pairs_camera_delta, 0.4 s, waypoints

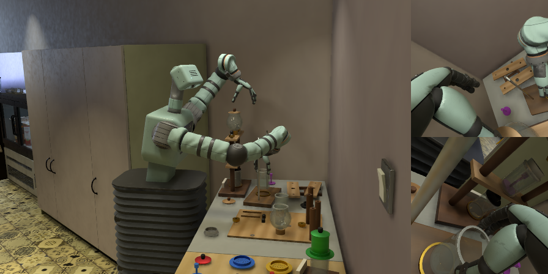R 267 158 2027, 3 98 19, -66 -12 74, 51, tips 12 5 105, 18 69 105, 3 69 105. L 183 -171 2077, -9 98 20, -100 -7 -6, 81, tips 13 10 103, 18 -89 104, 3 -90 105. Base. Camera 697, -3 -98 -20

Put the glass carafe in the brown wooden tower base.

R: position x=+0 y=+8 z=+2 rotation rx=+0.2 ry=-0.1 rz=+0.3 grip=-15 thumb thumb_x=+1 thumb_y=+21 thumb_z=-2 index index_x=-1 index_y=-14 index_z=-2 middle middle_x=+0 middle_y=-8 middle_z=-2 | L: position x=+0 y=+0 z=+0 rotation rx=+0.1 ry=+0.0 rz=+0.1
